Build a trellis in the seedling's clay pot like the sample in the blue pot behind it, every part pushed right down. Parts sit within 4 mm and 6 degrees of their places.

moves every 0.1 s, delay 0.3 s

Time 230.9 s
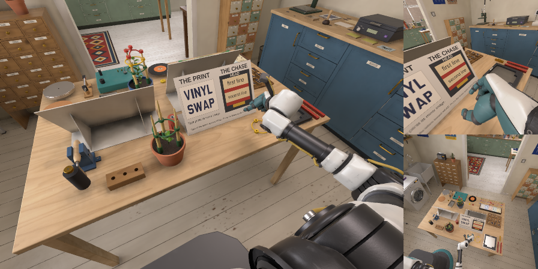C549 R556623398448575541565504576024t515520625i515574626m507543574r490540566l479539560e601596286 E473547

R538515508500520498500
R537515508500520498500
R537518508500519498500
R536523507500519498500
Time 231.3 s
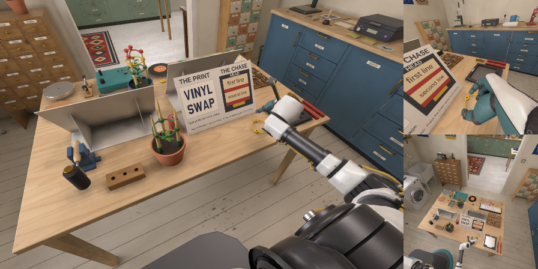C549 R572630401463576553583502555024t515520625i515574626m507543574r490540566l479539560e596602286 E473547

R528528506500515499500
R515532505500509499500
R504530503
R499524502
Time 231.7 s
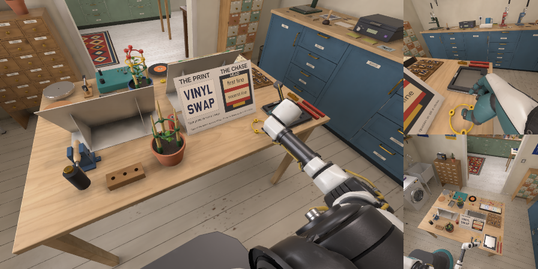C549 R588639405479577561595500532024t515520625i515574626m507543574r490540566l479539560e587610288 E473547

R499514501
R499506500
hold
hold
